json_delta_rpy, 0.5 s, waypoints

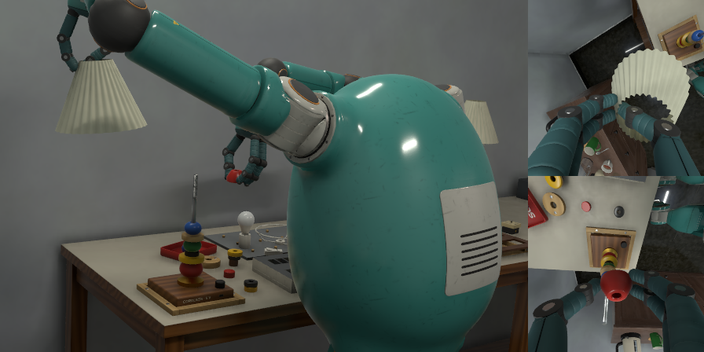R 341 57 268, 2 33 -94, -100 4 -1, 34, tips 0 -27 145, 12 24 146, -12 25 147. L 391 424 502, 13 17 -98, -61 -76 -22, 0, tips 0 9 145, 12 -6 146, -12 -6 146. Base. Camera -885 1181 601, 70 -69 -19, -69 -72 7

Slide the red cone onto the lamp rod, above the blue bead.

{"right": {"position": {"x": 26.1, "y": 77.6, "z": 48.1}, "rotation": {"roll": 0.2, "pitch": 0.1, "yaw": 2.0}, "grip": 0.16, "thumb": {"thumb_x": 0.0, "thumb_y": 7.0, "thumb_z": -1.7}, "index": {"index_x": 0.0, "index_y": -4.3, "index_z": -0.9}, "middle": {"middle_x": 0.0, "middle_y": -7.0, "middle_z": -1.5}}, "left": {"position": {"x": 0.0, "y": 0.2, "z": 0.3}, "thumb": {"thumb_x": 0.0, "thumb_y": -7.0, "thumb_z": -3.3}, "index": {"index_x": 0.0, "index_y": 6.6, "index_z": -2.9}, "middle": {"middle_x": 0.0, "middle_y": 4.5, "middle_z": -2.0}}, "base": {"forward": -0.1, "left": -0.1, "turn_left": 0.0}}
